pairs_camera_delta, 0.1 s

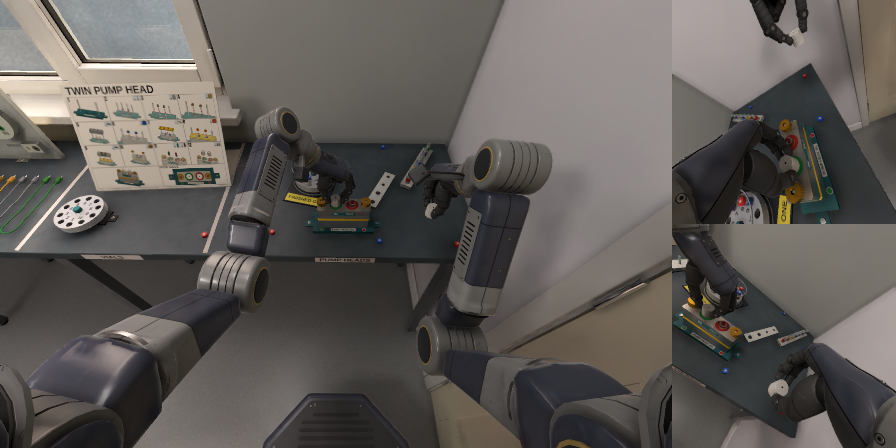R 206 -36 588, 0 61 79, -1 -79 61, 18, tips 15 30 124, 24 62 126, 5 63 125, -10 43 56, -22 41 51. L -1 -68 716, 0 62 78, -97 17 -14, 19, tips 16 -29 125, 24 -63 126, 6 -63 125, -10 -41 58, -21 -40 52. Base. Head 0 52. Camera 635, 0 -61 -79

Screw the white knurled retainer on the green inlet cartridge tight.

R: position x=+0 y=+0 z=+0 grip=-15 thumb thumb_x=+0 thumb_y=+11 thumb_z=-3 index index_x=-1 index_y=-7 index_z=-2 middle middle_x=+1 middle_y=-5 middle_z=-2 ring ring_x=+0 ring_y=+0 ring_z=+0 little little_x=+1 little_y=-1 little_z=+1 | L: position x=+0 y=+0 z=+0 rotation rx=-0.1 ry=-9.1 rz=-11.3 grip=+3 thumb thumb_x=+0 thumb_y=+1 thumb_z=+0 index index_x=+0 index_y=-2 index_z=+0 middle middle_x=+0 middle_y=-3 middle_z=+0 ring ring_x=+0 ring_y=+0 ring_z=+0 little little_x=+0 little_y=+1 little_z=+1 | base forward=+0 left=+0 turn_left=+0.0
